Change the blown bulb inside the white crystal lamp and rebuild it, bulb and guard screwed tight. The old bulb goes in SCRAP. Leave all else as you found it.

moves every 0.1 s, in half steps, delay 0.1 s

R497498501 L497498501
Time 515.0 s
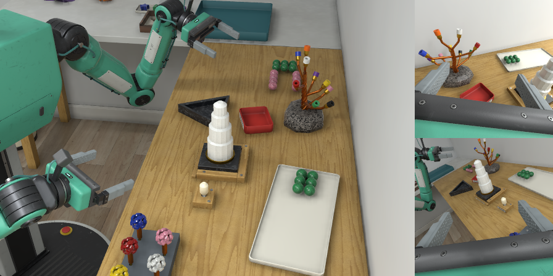C535 R448671468562525574574515434110e333701414 L512666605579526445441512420110e434734660

R497492501 L497492501
R497478501e502482501 L497478501e502480501
R497462501e502464501 L497462501e500464500
R497450501e503454499 L497450501e503454499
R497448501e506454499 L497446501e508450503
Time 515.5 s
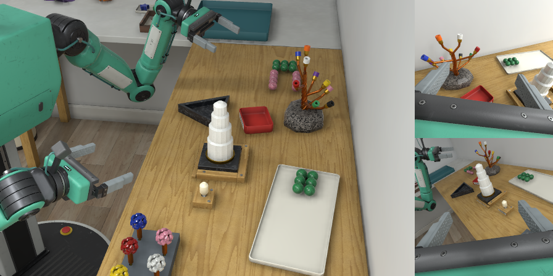C535 R448665468562525574574515434110e333697414 L512660605579526445441512420110e435730660

R498450499e504456501 L497450501e506452502
R497460501e502460501 L497460501e498460499
R497472501e498468503 L497472501e489470495
Re498484503 L497486501
hold
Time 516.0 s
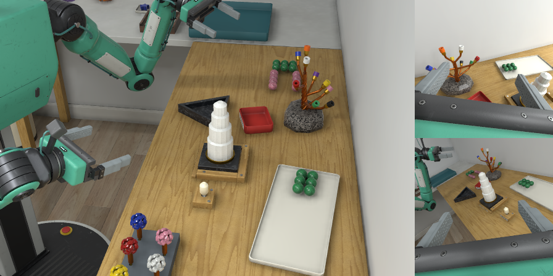C535 R448655468562525574574515434110e333686414 L512649605579526445441512420110e435718660

hold
hold
hold
R502500511497502501500
R510504521496504502500
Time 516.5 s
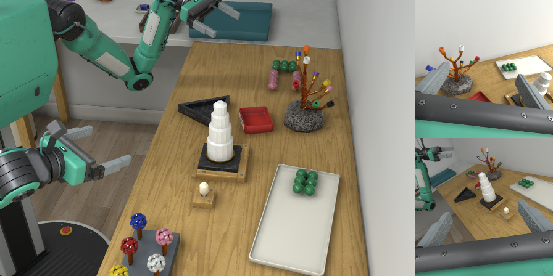C535 R448655468562525574573515434110e333685414 L512650605579526445441512420110e434718660

R525510538495506504500
R537516556493510507495
R546520572489512509500
R549524581485514512497
R553526586485516512500
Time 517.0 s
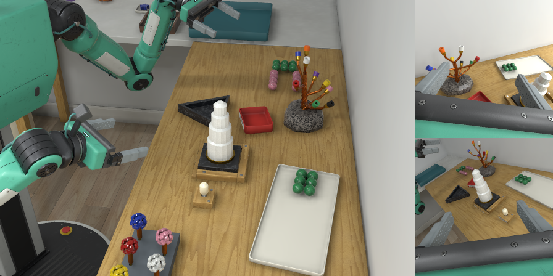C535 R458660482566534567567514427102e342682414 L512650605579526445441512420110e434718660

R554524584485516512500
R554524584485514512500
R553524583485514512495
R551524585485516512500
R553524583486516510500
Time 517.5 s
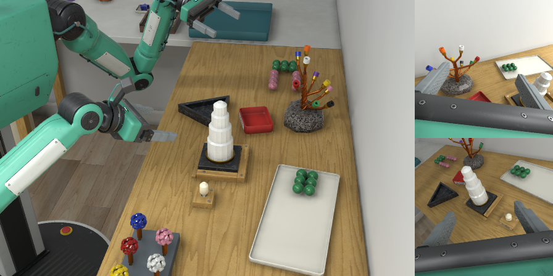C535 R474667505569550552555511417097e367676421 L513650605579526445441512420110e434718660

R553524583486516510500
R551524582485516512495
R551524582485514512500
R549522581486514510500
R543520572489514509500
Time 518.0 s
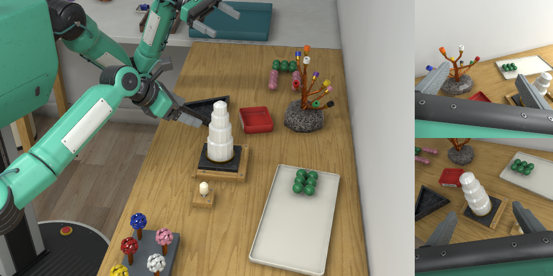C535 R490674527569564534542504409092e393671440 L513650605579526445441512420110e434718660

R536516561490512508500
R524510543491508506500
R512506525495504504497
R503502509
R499498502
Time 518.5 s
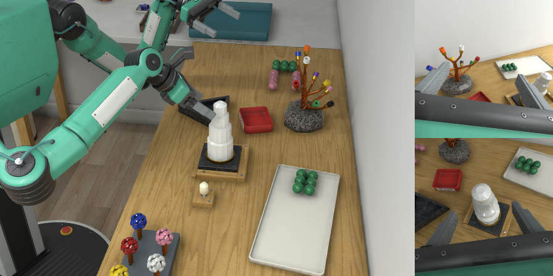C535 R498678540567570524534500406089e406666457 L513650605579526445441512420110e434718660

hold
hold
hold
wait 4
R494496498
hold
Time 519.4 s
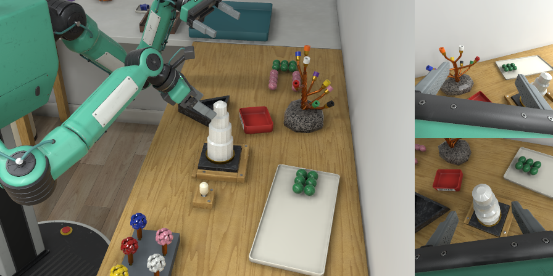C535 R498678540567570524534500406089e406666457 L513650605579526445441512420110e434718660

hold
hold
R504504501500500500497
R513514506
R524528511500500500492
R532538514500500500483
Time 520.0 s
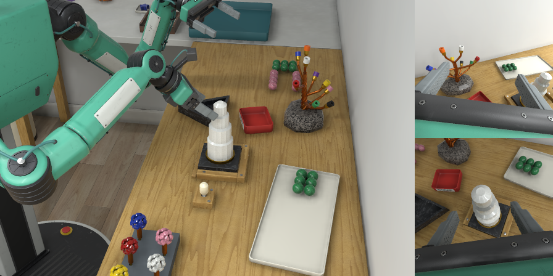C535 R500680541567570524534500406078e406667458 L512650605579526445441512420110e434718660

R536544514
R536540514501500498497
R527530511
R516520506
R506508502
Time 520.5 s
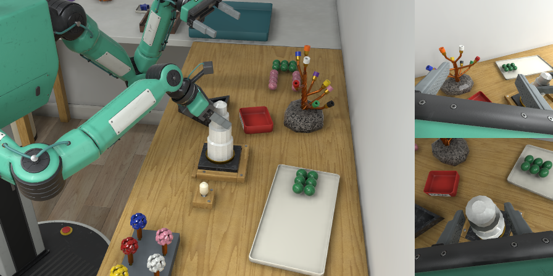C535 R510691544567570525534500406066e409671465 L513650605579526445441512420110e434718660

R500500500
hold
R496496499498500499471
hold
R498498499500500500500
hold
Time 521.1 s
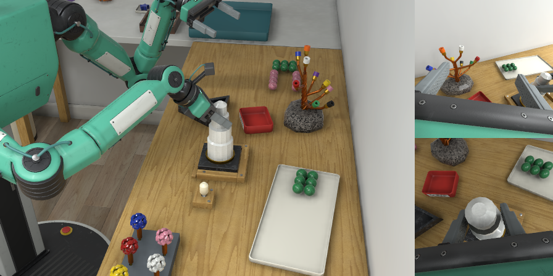C535 R510692544567570524534499406047e409671466 L513650605579526445441512420110e434718660

hold
hold
R497488501 L497502493514504493500
R497474501 L497508486529510488495
R497446501 L495516475536512493500
R496426499 L493524464537510503496
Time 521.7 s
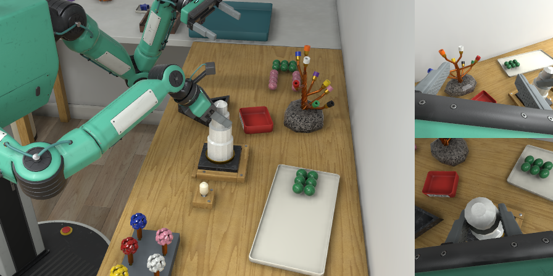C535 R511690544567570524534500406048e409670466 L513651604579528445439523424105e434716662

R494410498 L492534451535510512500
R493408496 L493540442534508518495
R494412487501502498500 L494542441533508519500
R495426472 L493542442532510521495
R492450444501506498500 L493540442532512521500
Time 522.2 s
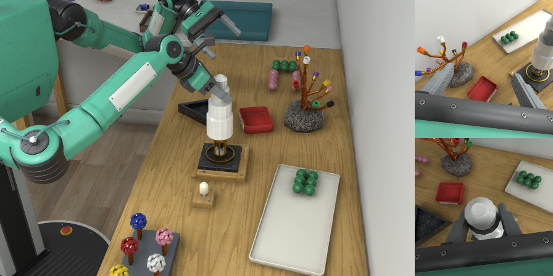C535 R510670543567570524534500406048e412659466 L512661591570553452429538441096e443700672

R488478417500508500500 L491540441529512522495
R488496403498508499500 L489538445527512521500
R487506405499508497500 L490536450525512519496e560442475
R486510406501510498500 L492534451524512521500e566494438
R487510400500510500500 L492538444525514524495
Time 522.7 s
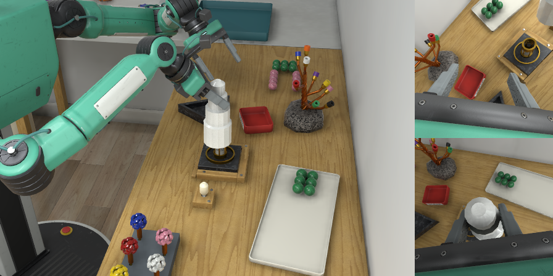C535 R508665522569570519528499404048e405657453 L511673576553577464417538459082e459676674

R486508395500510500500 L491538441527516525500
R486508392500510500500 L488538442527518525495e557506415
R485508393500510500500 L488536442525518524500e551486424
R485510396500510500500 L489536445525516524494e547478430
R485510396500510500500 L488536442524516526500e545476426
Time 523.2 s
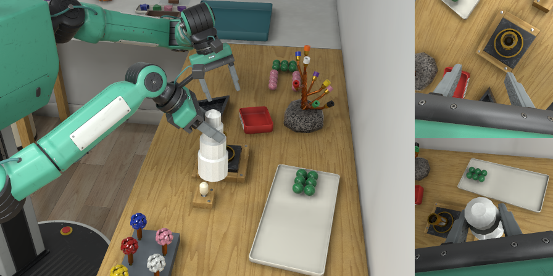C535 R505669494570570513518500402048e394661438 L509684561529593479405525480072e475678651

R486510395500510500500 L488534442523518527496e542474422
R485508393501510498500 L491530446519520525500e536472432
R484510395501510498500 L492524451515526520500e530468441
R485514401498510499500 L493514464512532515500e523462458
R486522409498508499500 L494508477508536510500e517456478
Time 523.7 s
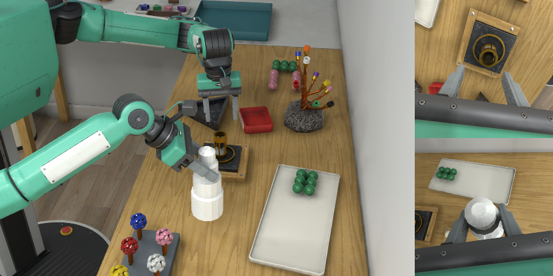C535 R501673466571570507509500400048e381664427 L507693546505600496400505502062e485670633

R488538425500506500500 L495504489502560504500e511458495
R490556443500506500500 L497502498500590500497e506474499
R492566466 L497502501500606500500
R493564486 L496502502500610500500
R495550497 L497500501499610502500
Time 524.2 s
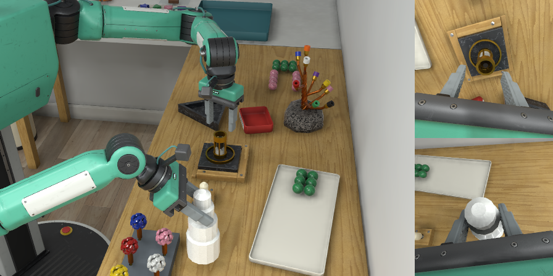C535 R499687447571570502503500400048e373671423 L507695543500600500423500563059e488662632

R494532501 L497500501500612500500
R494512501 L497502501500612500500
L496502502500610500500
L497500501500610500500
L497502501500610500500
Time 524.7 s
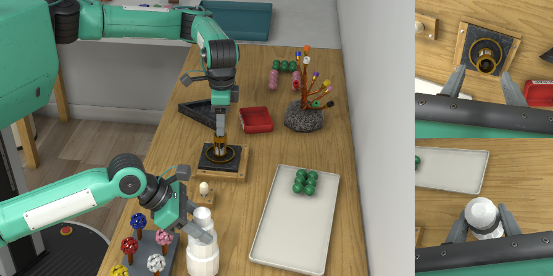C535 R499696447571570502503500400048e371675423 L507696543500600500515500599059e488660632

L497502501500578500500
L496498502500534500500
hold
L496496499
hold
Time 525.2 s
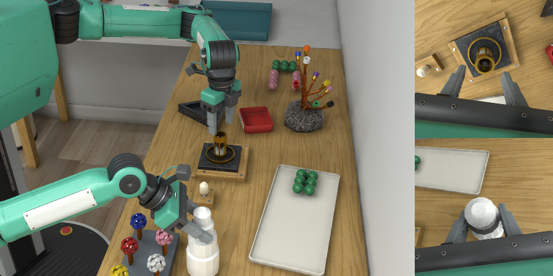C535 R499696447571570502503500400048e371675423 L507697543500600500566500575059e488660633

hold
hold
R496492502 L494496501
hold
hold
hold
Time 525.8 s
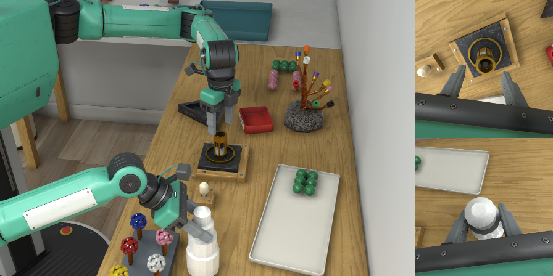C535 R499696447571570502503500400048e371675423 L507697543500600500565500576059e488660632

L497504501500504500500
L496512502500508500495
L496528502500514500500
L496540502500518500496
L496544502498522499500
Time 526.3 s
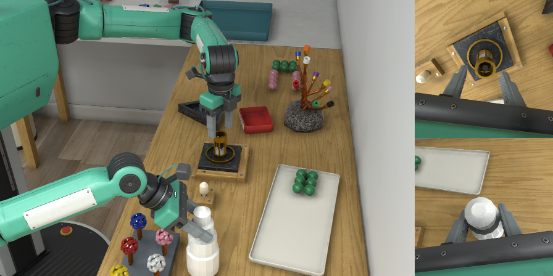C535 R499696447571570502503500400048e371675423 L506701543500600500571500570050e487661633

L496542502498522499500
L497532505500516500500
L496520502500510500500
L497508501
L497500501500500500497
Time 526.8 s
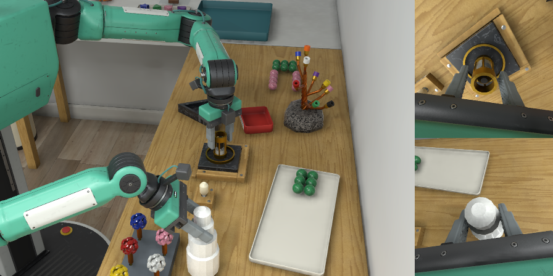C535 R499696447571570502503500400048e371675423 L506711544500600500581500559050e486664635

L497496501
L497496501500500500480
hold
hold
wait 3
L496496499498456499500
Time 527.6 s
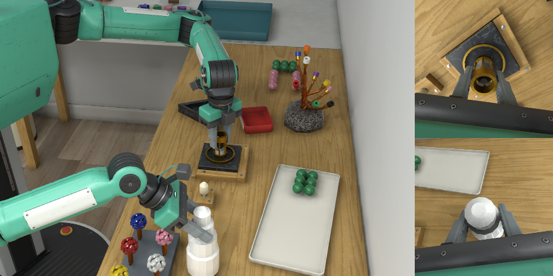C535 R499696447571570502503500400048e371675423 L507711544499600500580501559036e486665635

L496496499498410499500
L496496499500390500500
L496496499500390500500
L496496499500390500500
L496496499500390500500
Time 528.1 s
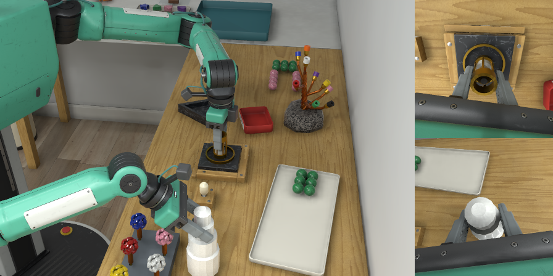C535 R499696447571570502503500400048e371675423 L507711544499600499520501598036e486666635

L496496499500390500500
L496496499500390500500
L496496499500390500500
L496496499500392500500
L496496499500392500500
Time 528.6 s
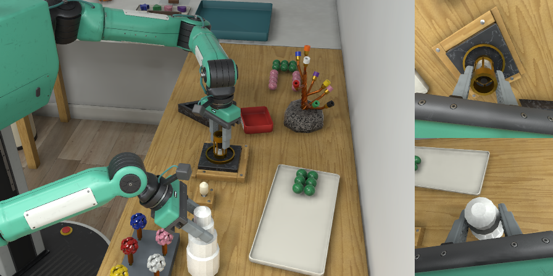C535 R499696447571570502503500400048e371675423 L507711544500600499426501568036e485669634

L496496499500390500500
L496496499500390500500e501506491
L496496499500390500500
L496496499500390500500
L496496499500390500500
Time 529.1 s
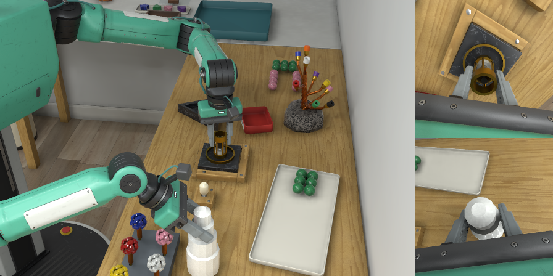C535 R499696447571570502503500400048e371675423 L507711544501600499404500473036e485671634

L496496499500392500500
L497496498500392500500
L497496498499390502500
L496496499499390502500
L496496499499390502500e503494495
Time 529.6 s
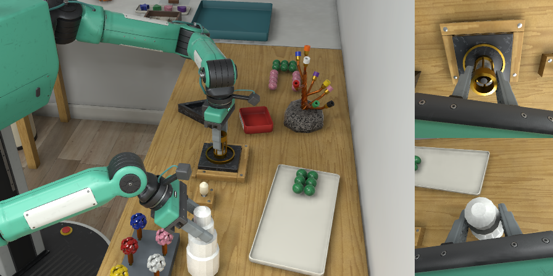C535 R499696447571570502503500400048e371675423 L507710544501600500473500404036e484675633

L496496499499390502500
L496498499500390500500
L496498499500390500500
L496498499500390500500e498510492
L496498499500398500500
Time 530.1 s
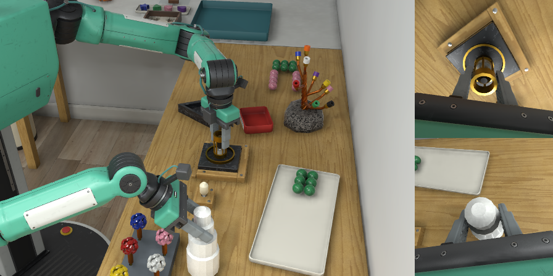C535 R499696447571570502503500400048e371675423 L507710544500600500569500427036e484676632

L496498499500436500500
hold
hold
L496498499500500500500
hold
L496498499500500500510
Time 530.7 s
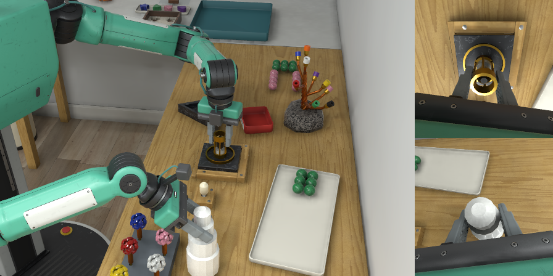C535 R499696447571570502503500400048e371675424 L507710544500600500595500468036e483677631

hold
hold
hold
L499496502498508499500
L499496502498546499500
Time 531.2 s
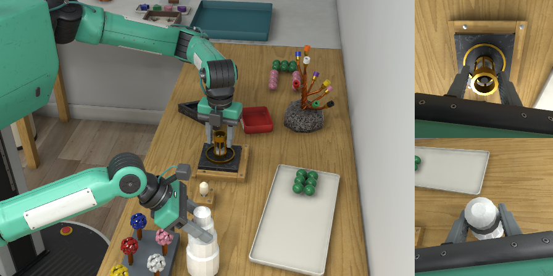C535 R499696447571570502503500400048e371675423 L506710544500600500595500467046e483677631

L497496501500588500500
L497496501500608500500
L497498501500610500500
L497498501500610500500
L497496501500612500500
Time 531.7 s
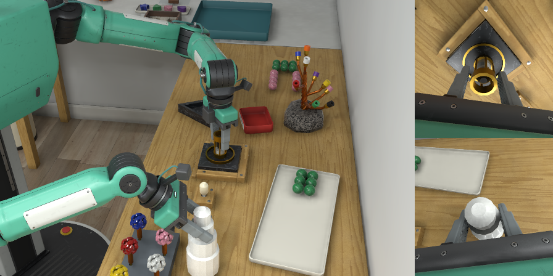C535 R499696447571570502503500400048e371675423 L506710544500600500538500408046e484674633

L497498501500612500500
L497496501498612499500
L497496501498612499500
L497496501500610500500
L497498501500610500500
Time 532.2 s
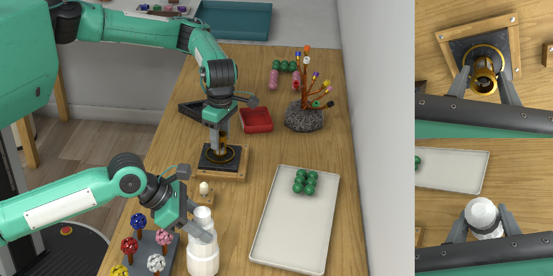C535 R499696447571570502503500400048e371675424 L506710544500600499439500421046e485671634

L497498501498612499500
L497498501498612499500
L497496501500612500500
L497496501500610500500
L496498499500610500500
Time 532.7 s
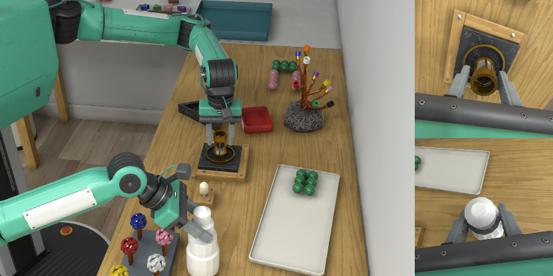C535 R499696447571570502503500400048e371675424 L507710544500600499401500513046e486668634

L496498499500612500500
L497496501500612500500
L497496501500610500500
L497496501498612499500
L497498501498612499500
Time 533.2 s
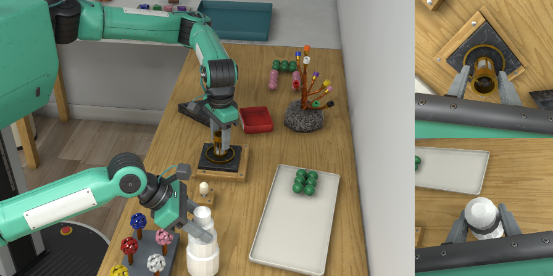C535 R499696447571570502503500400048e371675424 L507710544500600499460500592046e486666634

L496498502500612500500
L497498501500612500500
L497496501500608500500
L497496501501590498500
L497498501501568498500
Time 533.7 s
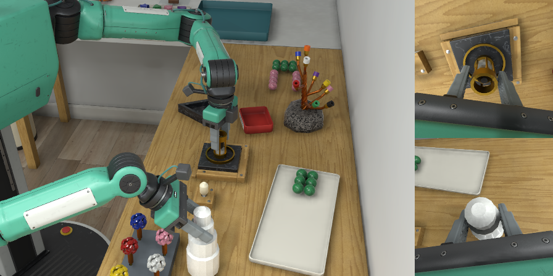C535 R499696447571570502503500400048e371675424 L507710544500600499557501582046e486664635

L496498499500538500500
hold
L497496501
L497496501500500500481
hold
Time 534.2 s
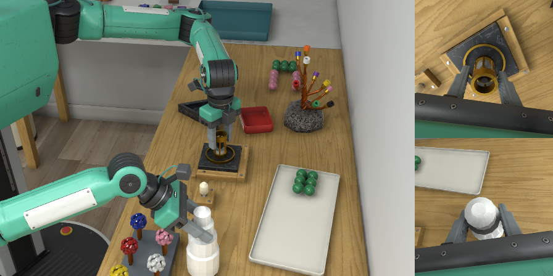C535 R499696447571570502503500400048e371675424 L506710544500600500575501566046e487663635

hold
hold
L497498501500492500500
L497496501500454500500
L497496501500414500500
L497496501500394500500
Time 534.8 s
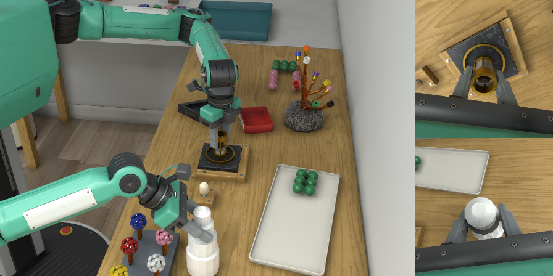C535 R499696447571570502503500400048e371675424 L507710544499600500565501576036e486663635

L496496499500390500500e502502494
L496496499500390500500
L496496499500392500500
L496496499500392500500
L496496499500390500500
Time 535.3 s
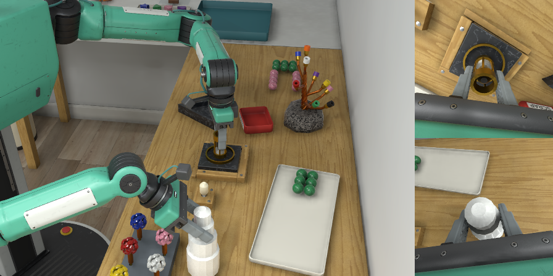C535 R499696447571570502503500400048e371675423 L507710544500600499471501596036e486665635

L496498499500390500500
L496498499500390500500
L496498499500392500500
L496498499500392500500
L497498498500390500500
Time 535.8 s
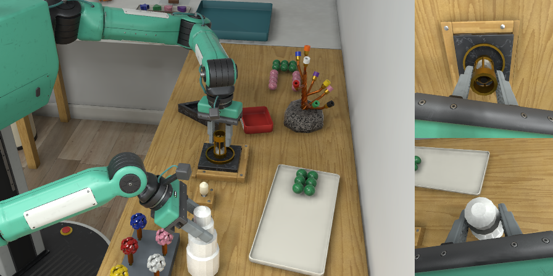C535 R499696447571570502503500400048e371675423 L507710544500600499403501525036e486667635

L497498498500390500500
L497498498500390500500
L498498499500390500500
L498498499500390500500
L498498499500390500500
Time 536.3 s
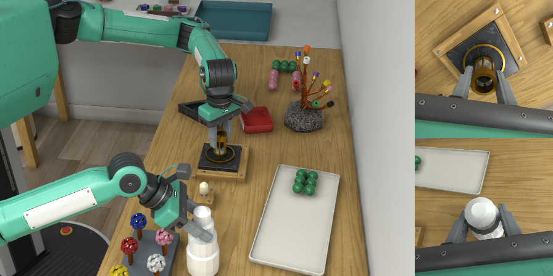C535 R499696447571570502503500400048e371675424 L506710544501600500428500430036e485670634

L498498499499390502500
L498498499500390500500e500508493
L498498499500390500500
L498498499500392500500
L497498501500392500500
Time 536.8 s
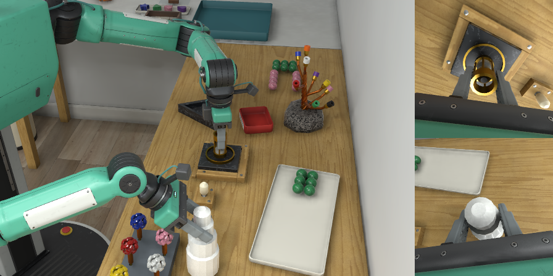C535 R499696447571570502503500400048e371675424 L506710544500600500523500403036e485673633

L497498501500390500500
L497498501500390500500
L497498501500398500500
L497498501500434500500
hold
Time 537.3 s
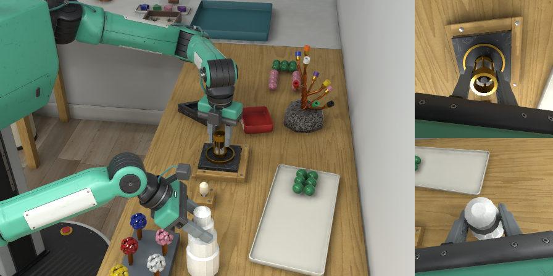C535 R499696447571570502503500400048e371675423 L506710544500600500594500466036e484677631

hold
hold
L497498501500500500510
hold
hold
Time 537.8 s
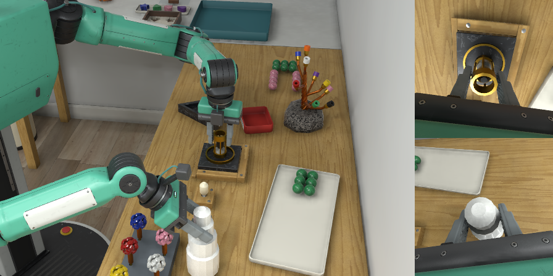C535 R499696447571570502503500400048e371675423 L506710544500600500597500477046e484677631

hold
L496496499498526499500
L496496499498570499500
L497496501500600500500
L499498502500610500500
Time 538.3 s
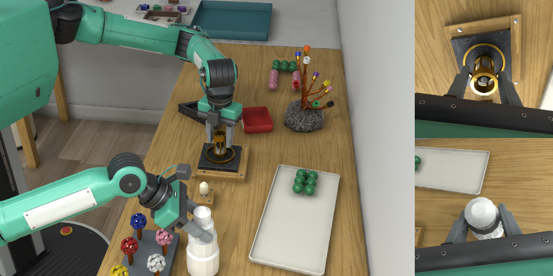C535 R499696447571570502503500400048e371675423 L506710544500600500584500446046e484677632

L499498502500612500500
L497498501500610500500
L497496501498610499500
L497496501498612499500
L497496501498612499500
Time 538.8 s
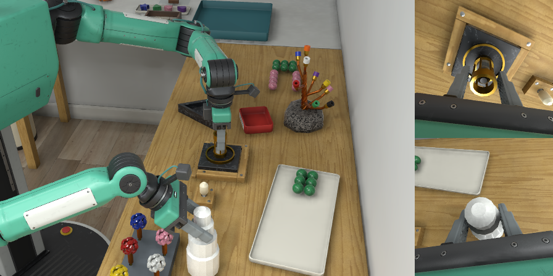C535 R499696447571570502503500400048e371675423 L507710544500600499496499400046e485673633

L496498499501610498500
L496498499501612498500
L497496501500612500500
L497496501500610500500
L497498501500610500500
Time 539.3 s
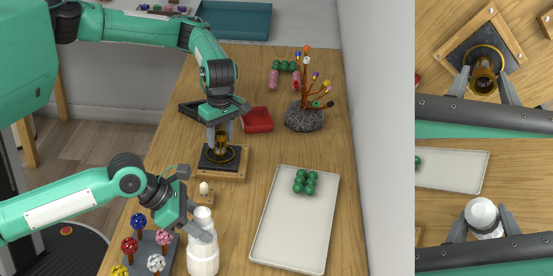C535 R499696447571570502503500400048e371675423 L507710544500600500411500454046e485670634

L497498501500612500500
L497496501500612500500
L497498501500612500500
L497498501500612500500
L497496501500612500500
